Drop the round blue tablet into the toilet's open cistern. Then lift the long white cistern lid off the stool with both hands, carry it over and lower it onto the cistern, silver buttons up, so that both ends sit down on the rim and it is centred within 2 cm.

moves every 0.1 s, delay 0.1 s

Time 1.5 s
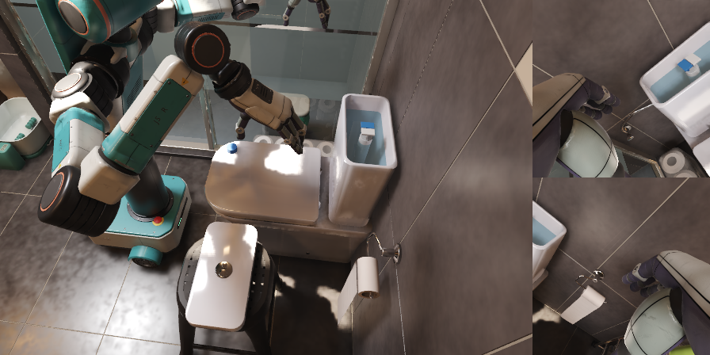C552 R505623369500600500599500488093t515490622i521603619m504605623r487605619l472601598e426621330 L532635495500600500401500512093t515510622i521397619m504395623r487394619l472398598e483647550

hold
R499502504500499500500t500504500i500497501m500496500r500496500l500498501
R498506511500498500500t500507500i500494502m500493500r500493500l500495503
R497511520500497500500t500510500i500491503m500490500r500490500l500493504 L499499500
R495516528500496500500t500505501i500498501m500498500r500495500l500496502 L499499500
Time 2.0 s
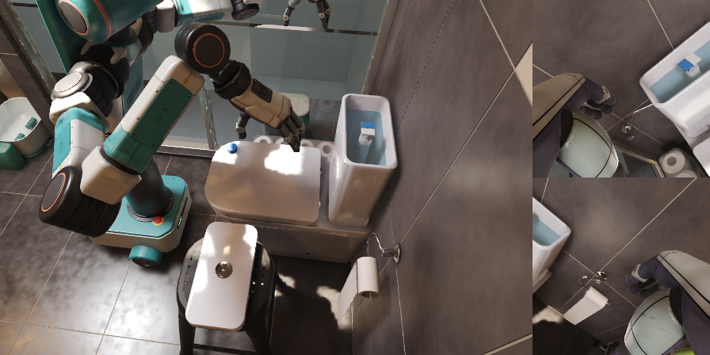C552 R504625372500600500599500490089t515495622i521599620m504600623r488600620l472598600e427622330 L532636495500600500401500512093t515510622i521397619m504395623r487394619l472398598e483647550

R494521536500494500500t501523500i500489502m500493500r500495500l500496502
R494525543500493500500t500501500i500498501m500498500r500499500l500499500
R493526546500493500500t500503500i500497501r500498500l500498501
R493526546501493500500t500492499i500502500m500499500e516503507
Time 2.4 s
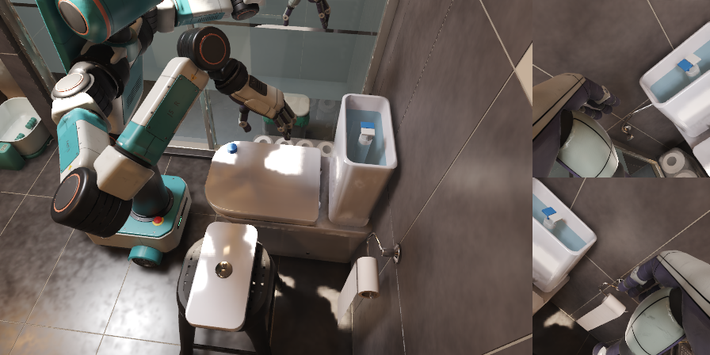C552 R502635389500600499600500499070t515508623i521592622m504594623r488595620l472594602e430624331 L532635495500600500401500512093t515510622i521397619m504395623r487394619l472398598e483647550

R493527546501493500500e518501509
R493527546500493500500t500497499
R493526546500493500500
R493526546500493500500
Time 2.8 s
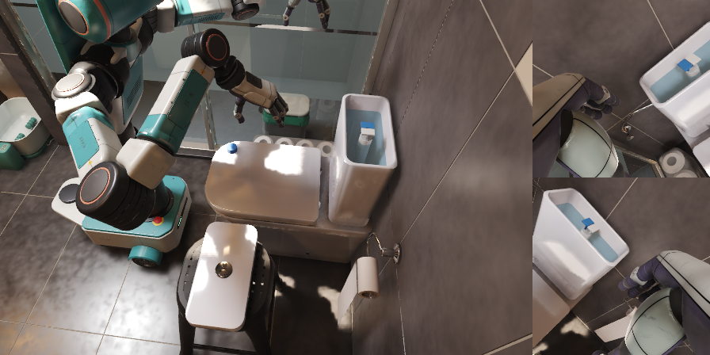C552 R499647409500600500600500509076t515502622i521593622m504593623r488594620l472593603e439625335 L532635495500600500401500512093t515510622i521397619m504395623r487394619l472398598e483647550

R493527546500492500500
R493527546501492500500
R493527546501493500500e530508525
R492528546500493500500e530508527
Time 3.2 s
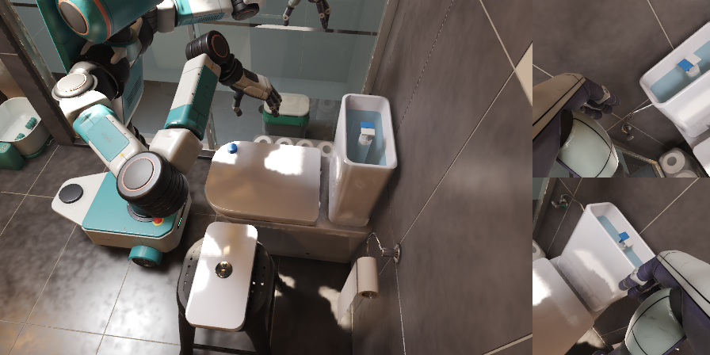C552 R496659429500600500598500521076t515502622i521593622m504593623r488594620l472593603e452629344 L532635495500600500401500512093t515510622i521397619m504395623r487394619l472398598e483647550

R491529544500493500500e529512530
R490530543500493500500e527514529
R489531541501493500500
R487532540501492500500
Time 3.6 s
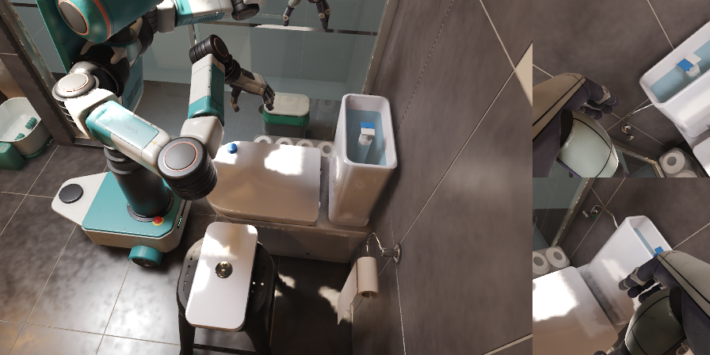C552 R492672449500600500595500531076t515502622i521593622m504593623r488594620l472593603e465633357 L532636495500600500401500512093t515510622i521397619m504395623r487394619l472398598e483647550

R485534538500492500500
R484536537500493499500
R483538535501493499500
R483539532501493500500e509524528
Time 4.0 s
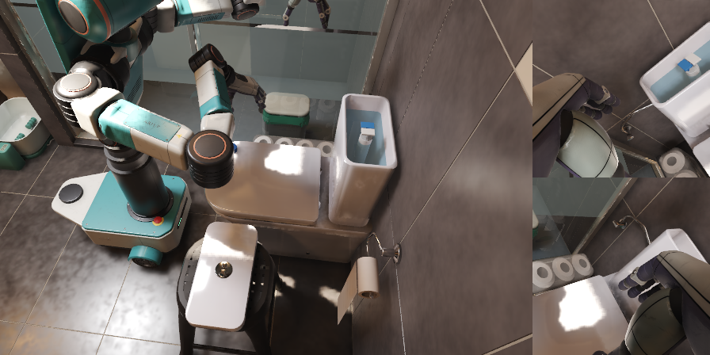C552 R486688466500600500591500542076t515502622i521593622m504593623r488594620l472593603e474643371 L532635495500600500401500512093t515510622i521397619m504395623r487394619l472398598e483647550

R483540529500493500500
R483542527500492500500
R484545525500492500500
R486546522500493500500e498528520
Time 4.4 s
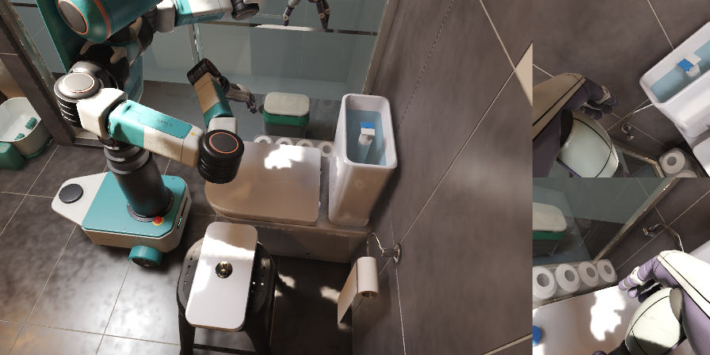C552 R478707478500600500585500552076t515502622i521593622m504593623r488594620l472593603e476655383 L532635495500600500401500512093t515510622i521397619m504395623r487394619l472398598e483647550

R487547519501493500500e496527516
R488549516501493500500e493528512
R489548511500495500500e491528510
R490544508e490526508
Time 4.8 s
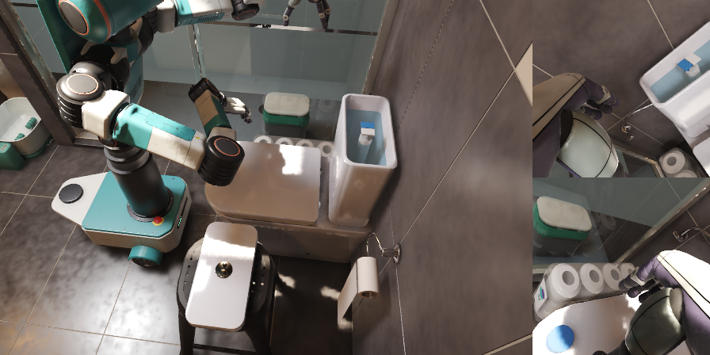C552 R473728486500600500580500561076t515502622i521593622m504593623r488594620l472593603e475667391 L532635495500600500401500512093t515510622i521397619m504395623r487394619l472398598e483647550

R492539504e490523505
R494532502e490519503
R496524501e492514501
R498516500e495509500
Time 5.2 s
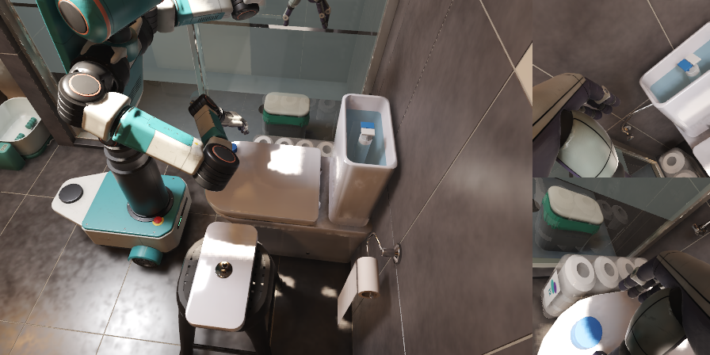C552 R470744488500600500579500561076t515502622i521593622m504593623r488594620l472593603e470677394 L532635495500600500401500512093t515510622i521397619m504395623r487394619l472398598e483647550

R499509499e498505499
hold
hold
hold
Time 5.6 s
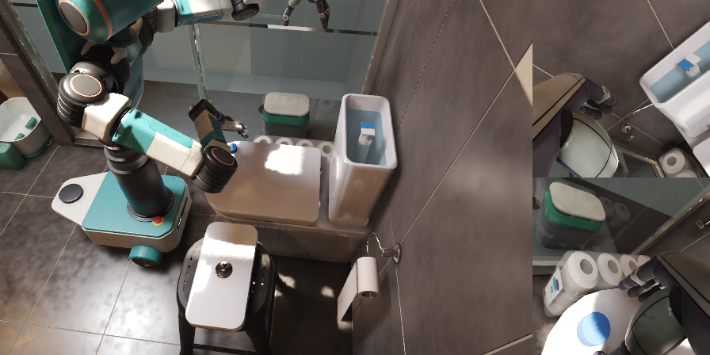C552 R469748488500600500579500561076t515502622i521593622m504593623r488594620l472593603e469680394 L532635495500600500401500512093t515510622i521397619m504395623r487394619l472398598e483647550

hold
R500505500500499500500t500502500i500498500m500498500r500499500l501498501
R499512501t500505500i500495501m500495500r500496500l501496501
R499519501i500497501
R500522501i500495501m500499500r500496500
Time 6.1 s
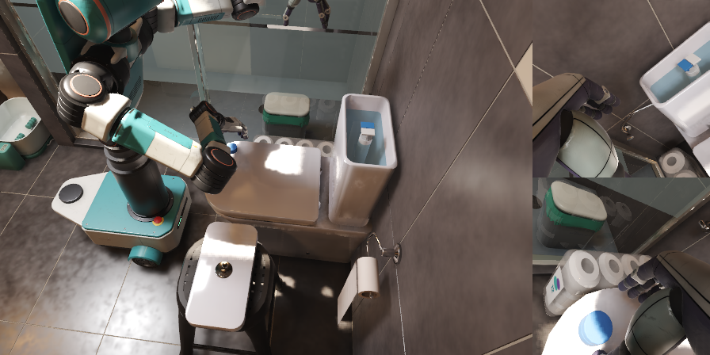C552 R469750488500600500579500562072t515504622i521591622m504591623r488593620l472591604e468681394 L532635495500600500401500512093t515510622i521397619m504395623r487394619l472398598e483647550

R499521500t500511500i500492501m500498500e494509503
R499517500501500499500t500501500i500499500m500499500l499504499e495506503
R499513500t500505500i500498500m500497500l500501500
R500509500t500495500i500504499m500499500
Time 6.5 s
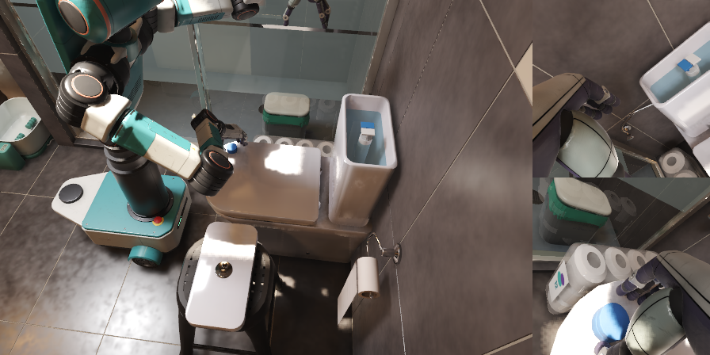C552 R469759488500600500579500562059t515512622i521584623m504588623r488589620l472590604e465685395 L532635495500600500401500512093t515510622i521397619m504395623r487394619l472398598e483647550

Rm500501500l500498501
Ri500503500m500501500
hold
R500500500
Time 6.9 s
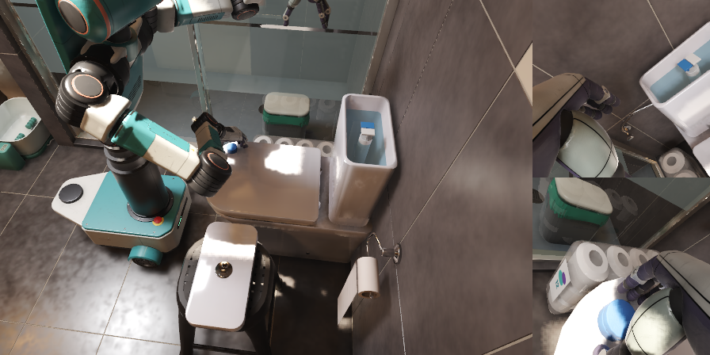C552 R469762489500600500579499562065t515508622i521588623m504588623r488589620l472590604e465687396 L532635495500600500401500512093t515510622i521397619m504395623r487394619l472398598e483647550

Rt500501500i500497500m500498500r500499500l500499500
Rt500505500i500496500m500495500r500496500l500496501
Ri500496500l500497501
Ri500495500m500495500r500496500l500501500
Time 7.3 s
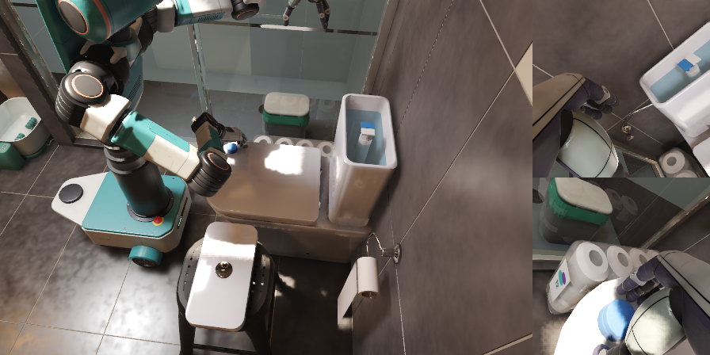C552 R469762489500600500579499562061t515509622i521585623m504585623r488587620l472587605e464687396 L532635495500600500401500512093t515510622i521397619m504395623r487394619l472398598e483647550

Ri500495500m500495500r500496500l501500500
Rt500502500i500495500m500495500r500496500l500497501
Rt500502500i500495500m500495500r500496500l500497501
Rt500503500i500495500m500495500r500495500l500497501
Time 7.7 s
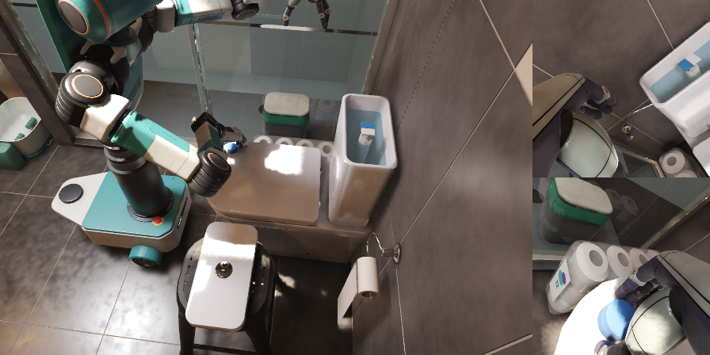C552 R469762489500600500579499562052t515512622i521579623m504579623r488582620l472585605e464687396 L532635495500600500401500512093t515510622i521397619m504395623r487394619l472398598e483647550

Rt500503500i500495500m500495500r500495500l500496501
Rt500504500i500495500m500495500r500495500l500496501
Rt500504500i500495500m500494500r500495500l500495501
Ri500495500m500495500r500494500l500495501
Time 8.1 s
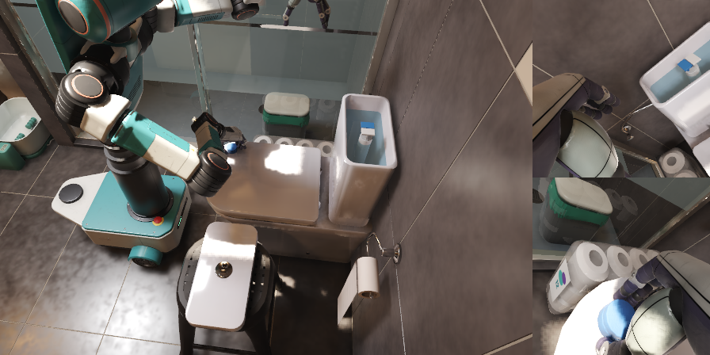C552 R469762489500600500579499562042t515516622i521573623m504573623r488576620l472581607e464687396 L532635495500600500401500512093t515510622i521397619m504395623r487394619l472398598e483647550

Rt500504500i500495500m500494500r500494500l500496501
Rt500504500i500495500m500497500r500494500l500496501
Rt499500500i500494500m500500499r500494500l500495500
Rt500507499i500497500m500497499r500493500l500493500
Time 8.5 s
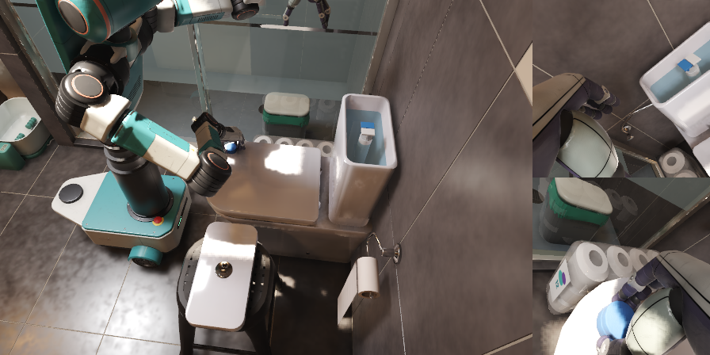C552 R469762489500600500579499562037t515517622i521568623m504569624r488569620l472576608e464687396 L532635495500600500401500512093t515510622i521397619m504395623r487394619l472398598e483647550

Rt501515497i500494499m500495499l500491500
Rt502519496i499493498m500495499l500492500
Rt501514497i499494498
Rt501515497i499491498m500493498r500498500l501496500
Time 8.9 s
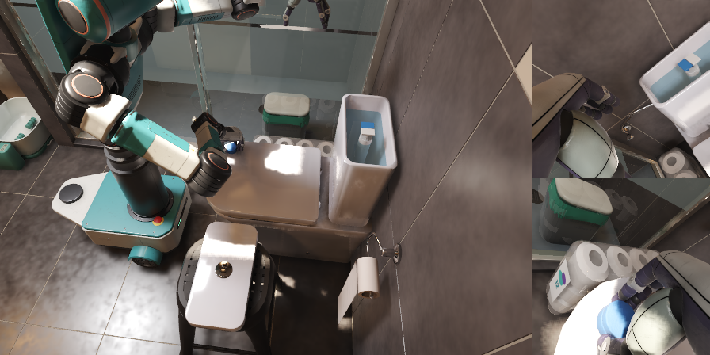C552 R469762489500600500579499562034t516519622i521568623m504569623r488563620l472565608e464687396 L532635495500600500401500512093t515510622i521397619m504395623r487394619l472398598e483647550

Ri500490498
R500499500
hold
hold
R500498500
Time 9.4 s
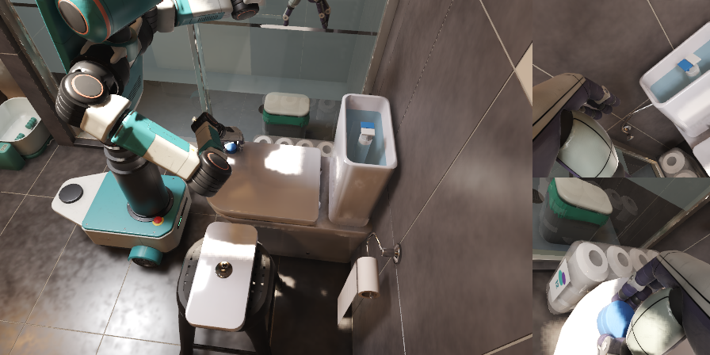C552 R469762489500600500579499562034t516519622i521568623m504568623r488561620l473563608e465687396 L532635495500600500401500512093t515510622i521397619m504395623r487394619l472398598e483647550

R500492500
R500484500
R502473499
R506464496500501499500e512481494
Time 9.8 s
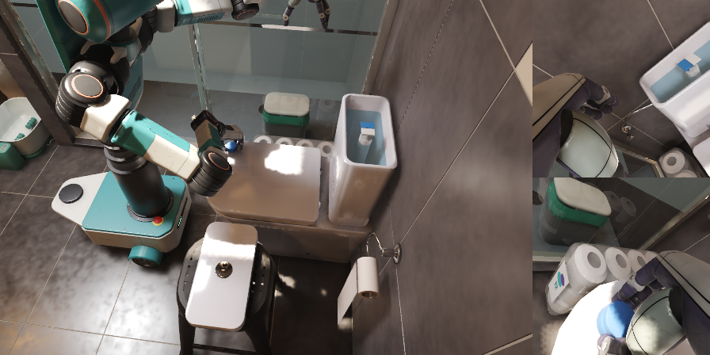C552 R469758489500600501579499562034t516519622i521568623m504568623r488561620l473562608e465685395 L532635495500600500401500512093t515510622i521397619m504395623r487394619l472398598e483647550

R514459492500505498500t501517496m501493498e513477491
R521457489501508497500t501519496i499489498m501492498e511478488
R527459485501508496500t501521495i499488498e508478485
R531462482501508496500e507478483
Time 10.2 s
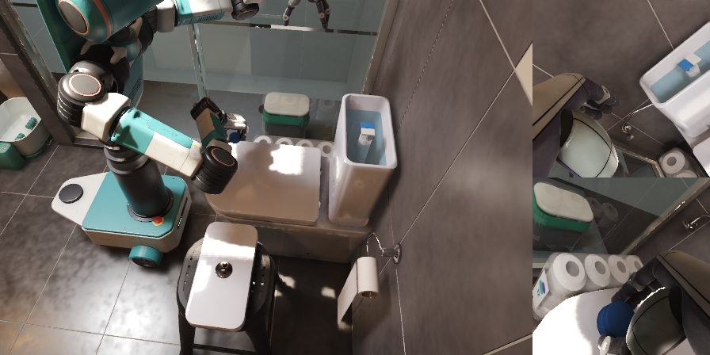C552 R475741485503600501583496556034t516519622i521568623m504568623r488561620l473562608e470677391 L532635495500600500401500512093t515510622i521397619m504395623r487394619l472398598e483647550

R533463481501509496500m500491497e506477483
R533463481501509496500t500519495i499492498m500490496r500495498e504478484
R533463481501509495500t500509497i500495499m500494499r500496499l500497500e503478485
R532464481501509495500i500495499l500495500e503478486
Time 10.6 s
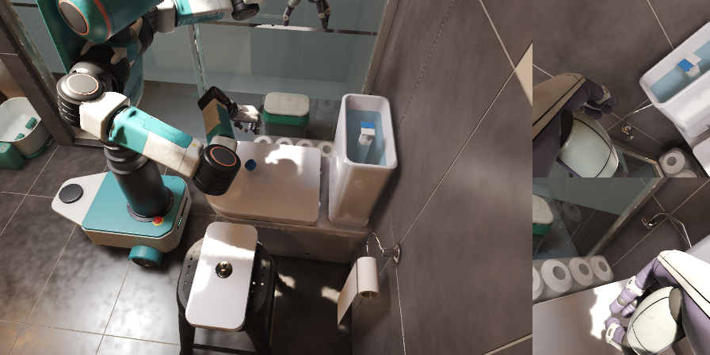C552 R490725477510599502589490545006t516538618i520556621m504560621r488560619l473562608e473667383 L532635495500600500401500512093t515510622i521397619m504395623r487394619l472398598e483647550

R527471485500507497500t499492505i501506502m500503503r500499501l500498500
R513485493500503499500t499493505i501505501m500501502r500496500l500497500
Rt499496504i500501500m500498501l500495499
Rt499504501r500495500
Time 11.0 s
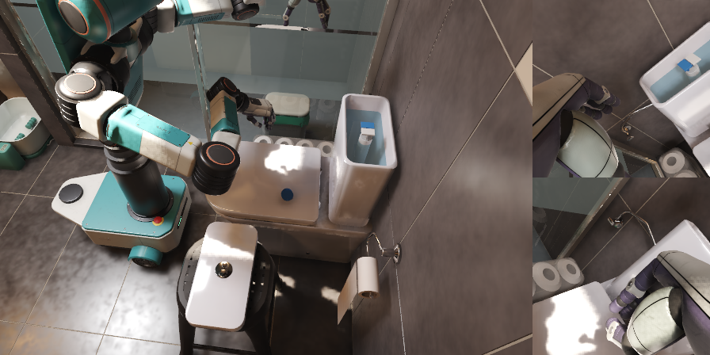C552 R500713471514599502592486536009t516535621i521559622m504560623r488557619l473559608e473659378 L532635495500600500401500512093t515510622i521397619m504395623r487394619l472398598e483647550

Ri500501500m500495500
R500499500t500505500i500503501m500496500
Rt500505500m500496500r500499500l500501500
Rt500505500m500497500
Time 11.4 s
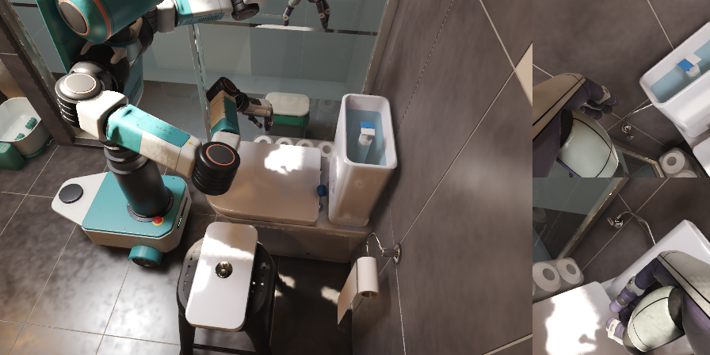C552 R500713471515599502592486536003t515539622i521558622m504554623r488552619l473554607e473660378 L532635495500600500401500512093t515510622i521397619m504395623r487394619l472398598e483647550

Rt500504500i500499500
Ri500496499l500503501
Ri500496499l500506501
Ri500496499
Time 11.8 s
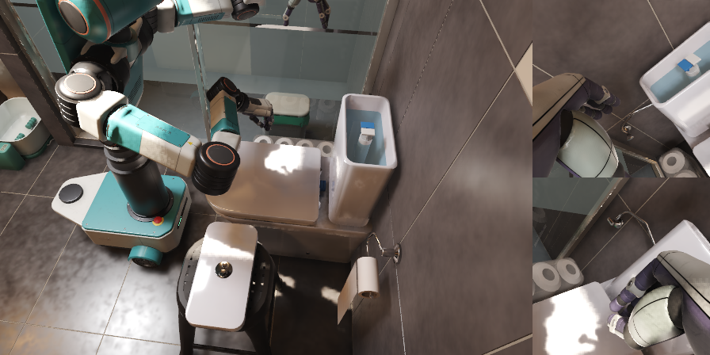C552 R501713471515599502592486536000t515543622i521558622m504552623r488552619l473556607e473659378 L532635495500600500401500512093t515510622i521397619m504395623r487394619l472398598e483647550

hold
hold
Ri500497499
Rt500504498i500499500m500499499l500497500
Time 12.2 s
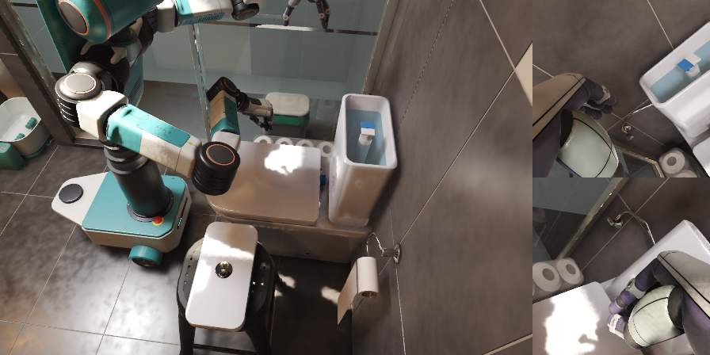C552 R501713471515599502592486536000t515543622i521555621m504552623r488552619l473561608e473659378 L532635495500600500401500512093t515510622i521397619m504395623r487394619l472398598e483647550

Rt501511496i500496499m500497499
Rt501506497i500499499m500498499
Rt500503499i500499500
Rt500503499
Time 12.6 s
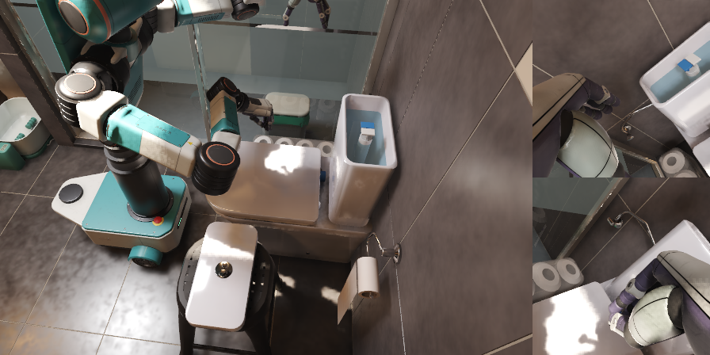C552 R501713471515599502592486536000t515545621i521555621m504552623r488552619l473558608e473659378 L532635495500600500401500512093t515510622i521397619m504395623r487394619l472398598e483647550

Rt507492501i499503501r501498499l501497499
Rt507488502m501493496r501493497l503494499
Rt506483503i499506501m501493496r501493497l503494498
Rt505483502i499506501m500493496r501493496l503494498
Rt505483502i500506501m500493496r501493496l502495498
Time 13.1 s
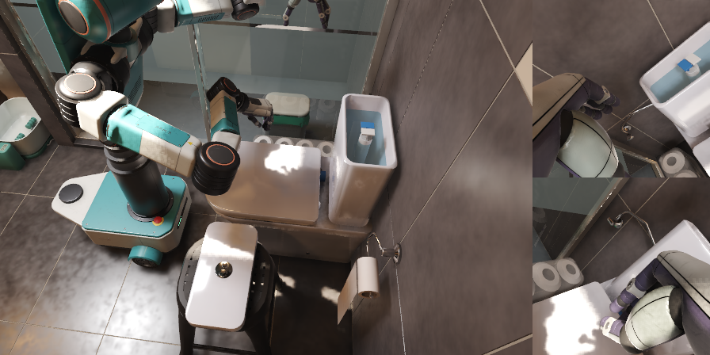C552 R501713471515599502592486536004t521533624i520558622m505546620r489546617l475553606e473659378 L532635495500600500401500512093t515510622i521397619m504395623r487394619l472398598e483647550

Rt505483501i500506501m500493496r501493496l503494498
Rt505483500i500506501m501493495r501493496l503495498
Rt505483499i500506501m500495496r501494496
Rt505485498i500506501m500497497r501494496l501500500
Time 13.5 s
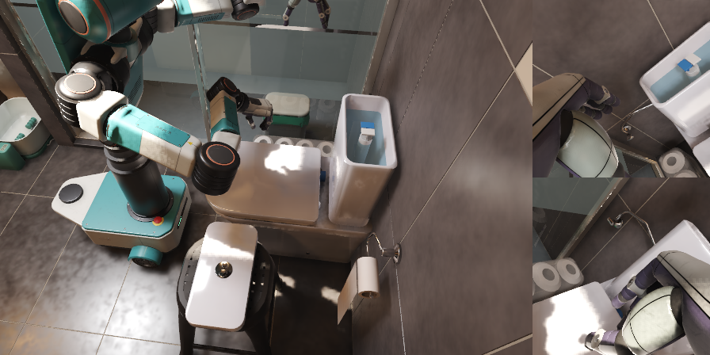C552 R501713471515599502592486536024t527513625i520566623m505538615r490538612l477546604e473659378 L532635495500600500401500512093t515510622i521397619m504395623r487394619l472398598e483647550

Rt505489498i500506500m500498497r501495496l501500500
Rt505491498i500506500
Rt503494499i500506500m500498498r500498498l501501500
Rt502495499i500506500m500498497r500499498
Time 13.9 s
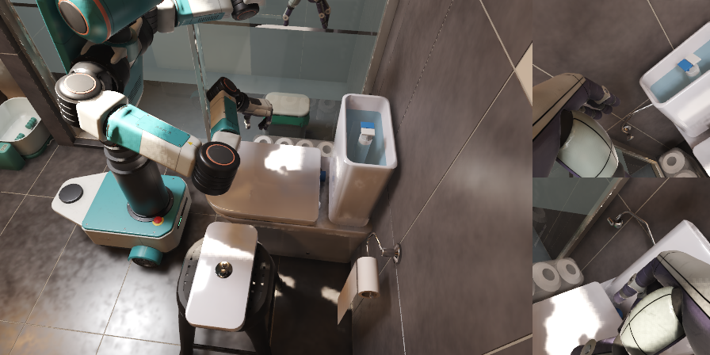C552 R501713471515599502592486536042t534497623i520574624m505534611r491532608l477545604e473659378 L532635495500600500401500512093t515510622i521397619m504395623r487394619l472398598e483647550

Rt502495499i500506500r500499498l501500500 Lt501500500i500499500
Rt504495498i500506500r500499498l501499499 Lt522490502i501491496m500495499r500499500
Rt505495498i500506500m500499498r500498498 Lt550459495i502481490m500481494r499492497l499497498
Rt505495497i500506499m500499497r500498498 Lt558429478i504469479m500472489r498480489l496494496
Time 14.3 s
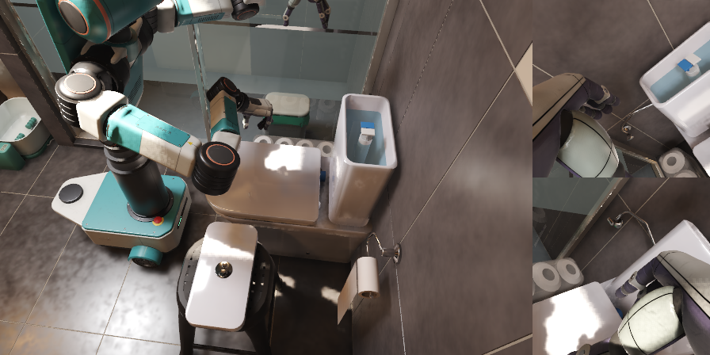C552 R501713471515599502592486536051t537490622i520581624m505532608r491531606l477545604e473659378 L532635495500600500401500512093t520508623i521394618m504394623r487394619l472398598e483647550

Rt505495497i500506499r500499498l502498499 Lt533412459i505472477m500465479r496472480l492488491
Rt505495497i501506499m500499497r500499498l502497498 Lt492421456i503483484m500474481r496473478l490485485
Rt504495497i501506499m500499497r500499498 Lt477452472i502493492l493488487
Rt505496497i501506499m500498497r500499498 Lt485483491i500501501m501497496r499497497l497497496
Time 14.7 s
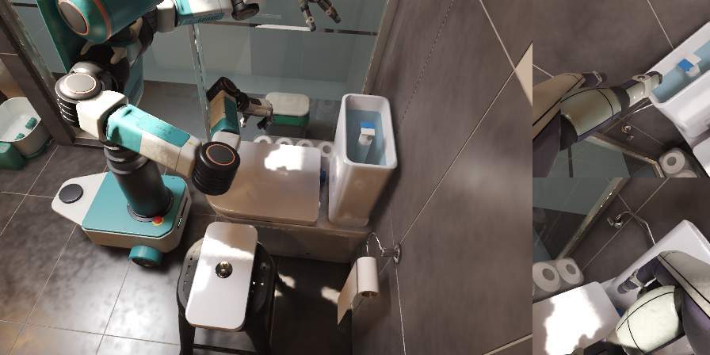C552 R501713471515599502592486536060t544484618i520589623m505531604r491529603l478543602e473659378 L532635495500600500401500512043t577418586i526362595m504357604r484366601l464387589e483647550

Rt505496496i500506499m500499497r500499498l502498499 Lt494500503i501506507m501509509r500504504l499499499
Rt505496496i500505499m500499497l502498498 Lt494509512i502513513m500557525r501532521l500509508
Rt505497497i500505499r500499498l502499499 Lt486515516i503517514m500601502r505581514l506546519
Rt504500498i500505498m500499497 Lt477519513i502517512m501601469r507599482l516577502
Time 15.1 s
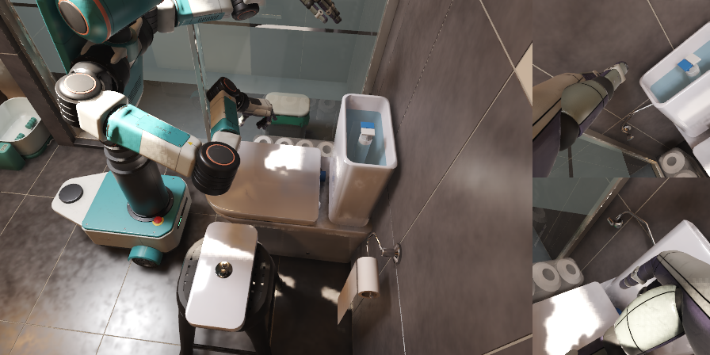C552 R501713471515599502592486536068t549479614i521596621m505529600r491527600l479541601e473659378 L532635495500600500401500512020t558402581i527367600m504368613r483369604l461383585e483647550

Rt503501498i500505498m500499497r501500498l502498499 Lt479512506i501510507m499562455r507578454l518575475
Rt503501498i500505498m500499497l501499499 Lt486506502i500509505m499521469l521543463
Rt502500499i500503499m500499497r500500498l501499499 Lt495503500i499508504m501505489r502509481l511513477
Rt502500499m500499497r500499498 Lt499503502m500502492l502503492
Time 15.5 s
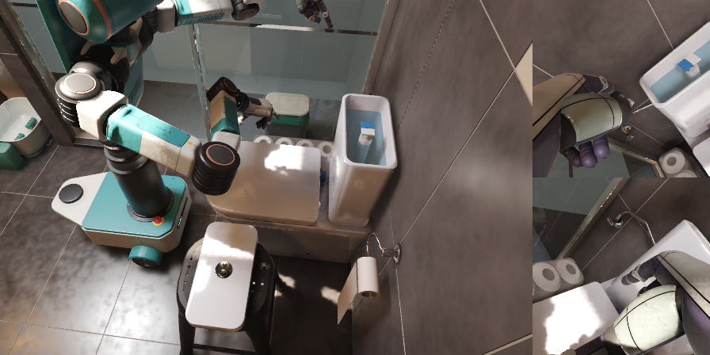C552 R501713471515599502592486536071t554479611i521602620m505528597r492526597l479539600e473659378 L532635495500600500401500512000t534419594i529383613m505469582r491472577l480467576e483647550

Rt502500499i500499500r500499498l502499499 Lt512512505r500501496l501501496
Ri501500500m500500497r500499497 Lt508526519
Rt502500500i500501500 Lt507528519
Rt502500500i500498501m500500498r500499498 Lt504532517
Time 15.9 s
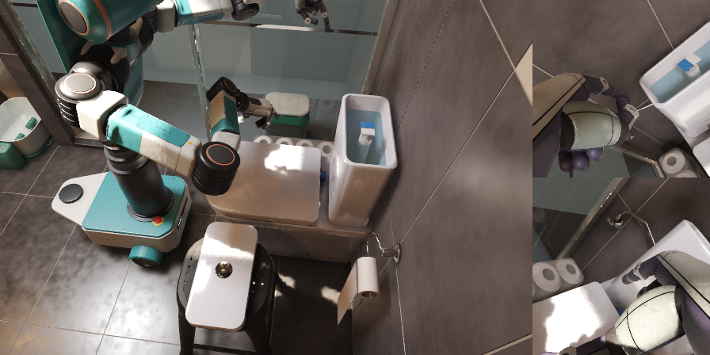C552 R501713471515599502592486536071t557479610i521603619m505527594r492525595l480538599e473659378 L532635495500600500401500512000t541430601i529389615m505471575r492474570l481471566e483647550

Rt502500499i500499500m500500497r500499498l501500499 Lt506543512
Rt502499499i500501500r500500498 Lt507549507
Rt502500499i500502499m500500497r500500498 Lt505549500
Rt502500499m500500497r500500498l502498498 Lt504538494
